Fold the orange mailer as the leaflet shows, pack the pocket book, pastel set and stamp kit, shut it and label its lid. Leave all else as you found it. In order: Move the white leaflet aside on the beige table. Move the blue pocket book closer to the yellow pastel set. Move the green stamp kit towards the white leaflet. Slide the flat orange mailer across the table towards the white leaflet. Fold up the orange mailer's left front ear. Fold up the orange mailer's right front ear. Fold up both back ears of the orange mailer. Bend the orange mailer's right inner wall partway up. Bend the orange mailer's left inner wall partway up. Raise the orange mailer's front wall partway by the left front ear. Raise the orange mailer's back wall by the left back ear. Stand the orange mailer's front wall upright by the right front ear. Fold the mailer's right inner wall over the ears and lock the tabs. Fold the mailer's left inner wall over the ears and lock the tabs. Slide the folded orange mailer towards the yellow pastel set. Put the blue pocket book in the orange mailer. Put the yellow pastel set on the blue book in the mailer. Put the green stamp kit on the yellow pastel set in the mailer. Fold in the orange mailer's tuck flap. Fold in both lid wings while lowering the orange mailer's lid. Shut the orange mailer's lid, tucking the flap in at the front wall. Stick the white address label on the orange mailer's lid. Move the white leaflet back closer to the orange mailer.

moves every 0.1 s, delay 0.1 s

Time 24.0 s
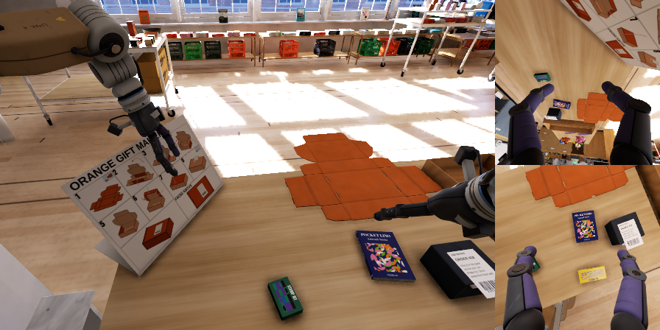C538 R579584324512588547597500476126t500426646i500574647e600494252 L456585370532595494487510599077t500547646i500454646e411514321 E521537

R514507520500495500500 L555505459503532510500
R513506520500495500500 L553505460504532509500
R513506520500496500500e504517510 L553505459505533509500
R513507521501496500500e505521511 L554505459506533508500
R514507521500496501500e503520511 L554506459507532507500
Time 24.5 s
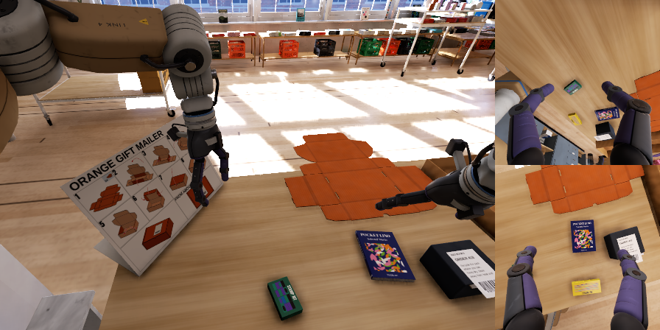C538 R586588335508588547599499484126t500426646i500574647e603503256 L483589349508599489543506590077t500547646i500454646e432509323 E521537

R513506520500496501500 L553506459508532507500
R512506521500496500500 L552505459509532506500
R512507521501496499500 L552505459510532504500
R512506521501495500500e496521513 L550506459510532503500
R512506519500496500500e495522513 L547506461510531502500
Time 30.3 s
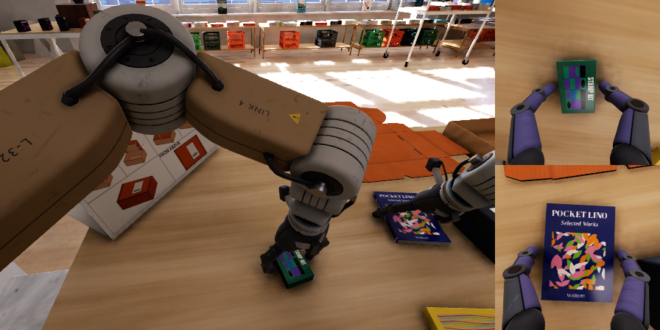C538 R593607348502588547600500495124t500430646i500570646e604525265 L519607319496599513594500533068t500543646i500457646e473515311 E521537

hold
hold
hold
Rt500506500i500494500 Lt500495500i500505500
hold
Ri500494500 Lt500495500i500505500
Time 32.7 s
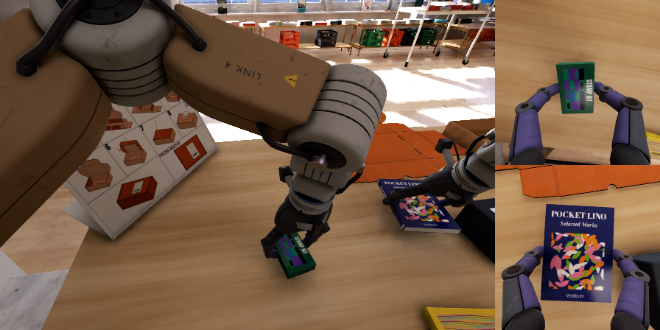C538 R593595348502588547600500495104t500440647i500561647e604518263 L519595319496599513594500533049t500532646i500466646e471506308 E521537

hold
hold
R481499481500490500500 L489499493500505500500
R464499462500480500500 L480500486500509500500
R455499452501475500500 L475500483500511500500
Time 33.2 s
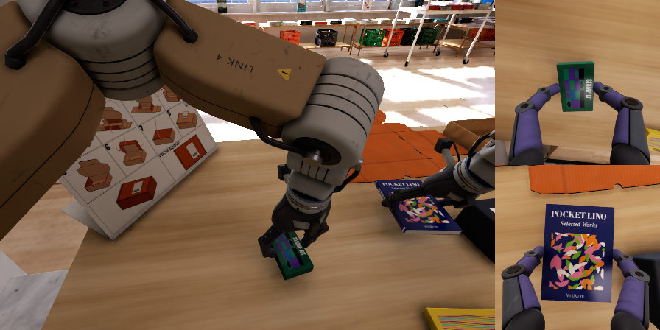C538 R588595343498588547600500504104t500440647i500561647e604517261 L516595317496599513596500529049t500532646i500466646e469505308 E521537

R456500453500476500500 L476500483500511500500
R455500454500475500500 L476501484500511500500
R455500454499475500500 L476501484500511500500
R455500454499475501500 L476501484500511500500
R454500453499475501500 L476500484500511501500
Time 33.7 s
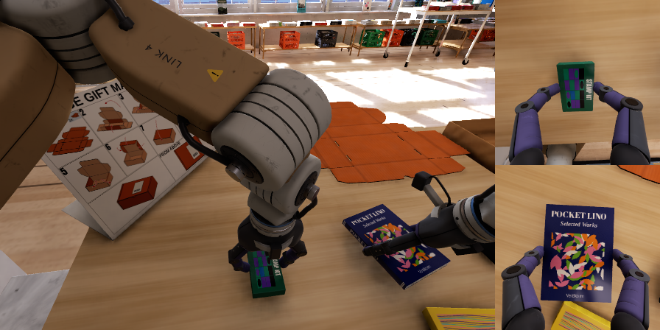C538 R566595320479588542589499545104t500440647i500561647e614514252 L505596309499599514600499510049t500532646i500466646e460502312 E521537

R455501454500475500500e499497499 L477500484499511501500
R456501455500475500500e496496502 L477501484499511501500
R462500461499478501500e495498504 L479501486500510500500
R469502469499483501500 L484503489500508500500
R481514481499490500500 L491514493
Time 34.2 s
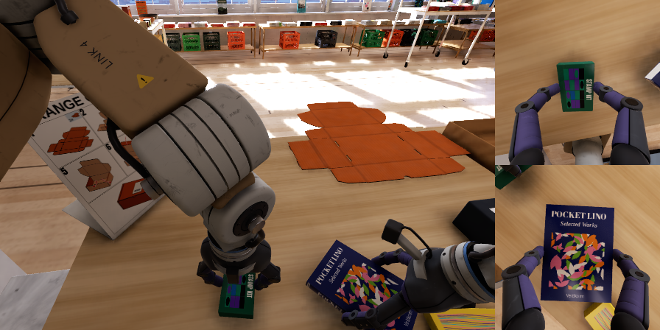C538 R545596299464588530564500577104t500440647i500561647e614512252 L494597302502599514600500491049t500532646i500466646e453500314 E521537

R493525492 L496525497
R499526499 L499526499
R500518499500500501500 L500518499
R500507498 L499508498
hold
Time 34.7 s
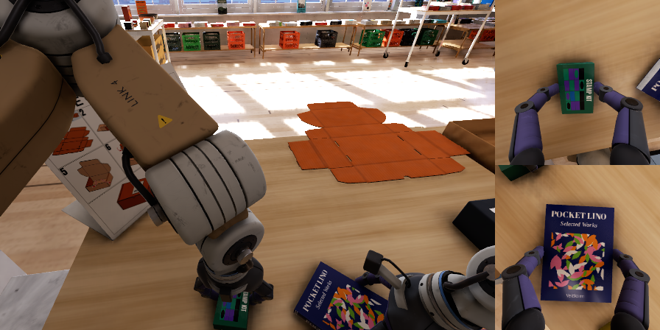C538 R541607295462588528559500581104t500440647i500561647e612519256 L493606301502599514599500489049t500531646i500466646e456507317 E521537

R499499500
R499499500
L499499499
hold
hold
hold
L499499499
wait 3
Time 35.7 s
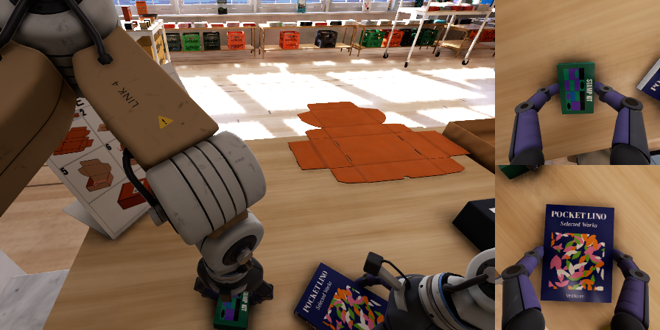C538 R542607295462588528559500580106t500439646i500562646e613520256 L493606301502599514599500489051t500533646i500465646e456507317 E521537

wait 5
Rt500508501i500487502 Lt500492498i500512498
Rt500501500i500499500 Lt500499500i500501500
Rt500498500i500502500 Lt500502500i500498500
Rt500496500i500504500 Lt500504500i500496500
Rt500492500i500508500 Lt500510500i500492500
Rt500492500 Lt500510500i500491500
Ri500504500 Lt500506500i500495501
Li500499501
Ri500499500
Li500501500
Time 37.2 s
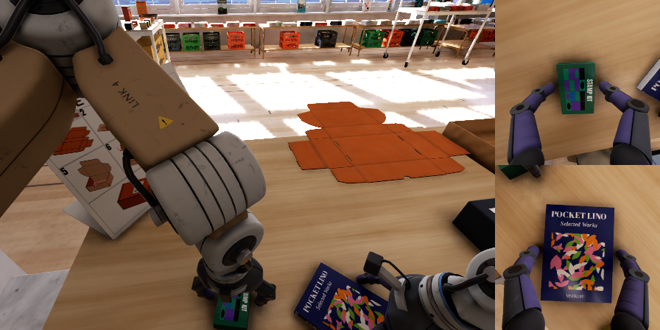C538 R542607295462588528559500580124t500429646i500570646e613520256 L493606301502599514599500489069t500543646i500457647e456507317 E521537

R499495499 L499495499
R499486499 L499488499
R499474499 L499478499
R499463499 L500465499
R499463499 L500464499
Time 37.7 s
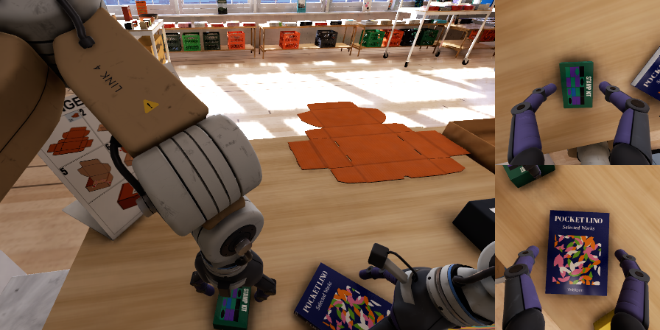C538 R541600295462588528559500580123t500429646i500569646e613516255 L492600301502599514599500489068t500543646i500458647e454504316 E521537

R499478499 L499478499
hold
hold
hold
hold
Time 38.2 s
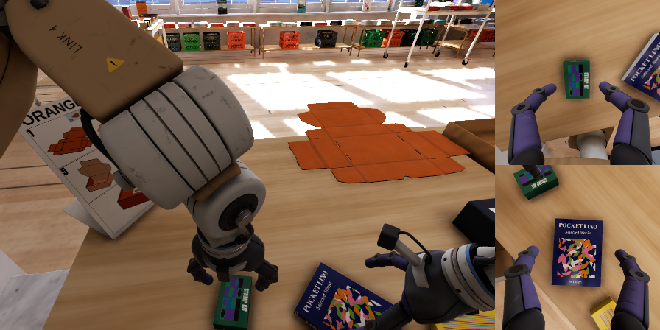C538 R542593296462588528559500580123t500429646i500569646e613510251 L493593301502599514599500489068t500543646i500458647e450498314 E521537

R525497501497510502500t500504500i500495500 L516499511502500495500t500495500i500505500
R550496503494521504500t500512500i500487500e529506467 L532500524505500491500t500488500i500512500
R564496503493526506500e533509458 L541501531506500489500t500488500i500512500
R564497503493527507500t500509499i500488500e529511459 L542500532506500488500t500488500i500512500
R562497503494527507500t500505499i500488500e524513461 L540500532506500488500t500499500i500502500
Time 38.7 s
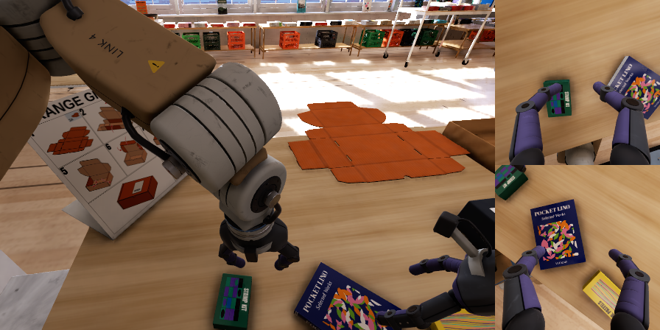C538 R561592297464588531579511561101t500441647i500558646e622512240 L505593311513597519599489489047t500532646i500468647e451501315 E521537

R563496504495527507500t500504500i500488500e520513462 L540500532507500488500t500495499i500508498
R563496504496526507500t500506500i500488500e516514465 L540501531507500488500t500495500i500505500
R562496503496526508500t500507500i500488500e512513470 L540500532507500487500t500495500
R562496503497527509500t500509500i500488500e509513473 L540501533507500487500t500500501i500500501
R561496504499526508500t500509500i500488500 L540500532507500488500t500494498i500510497
